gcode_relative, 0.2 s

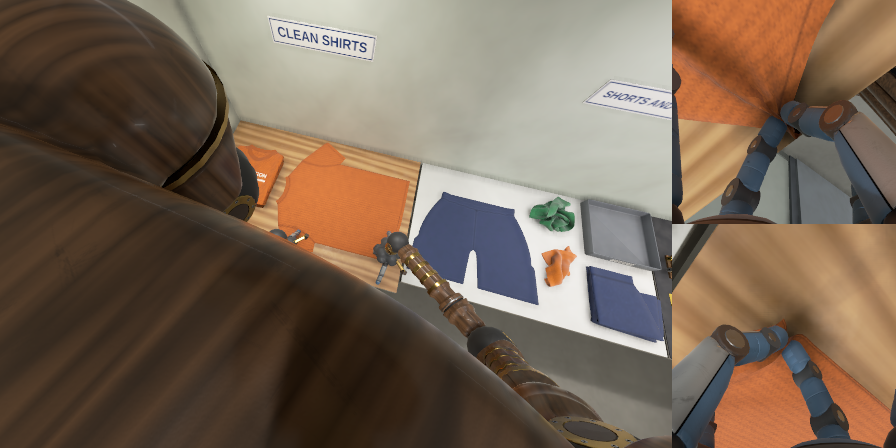R 396 -19 820, 0 0 -100, -36 93 0, 0, tips 0 -9 179, 129 0 170, 0 11 179, -129 0 170. L 121 359 820, 0 0 -100, 37 -93 0, 0, tips 0 10 179, 126 0 173, 0 -10 181, -126 0 172. Base. Head 38 70. Camera 74 33 1937, 27 21 -94, 61 -79 0

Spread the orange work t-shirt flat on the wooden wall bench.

T1 G91 G1 X0.8 Y0.2 Z4.5
T1 M100 (index) -5.1 0.0 3.4
T1 M100 (ring) 5.1 0.0 3.4
T2 G91 G1 X1.8 Y0.4 Z6.7
T2 M100 (ring) 4.5 0.0 2.1
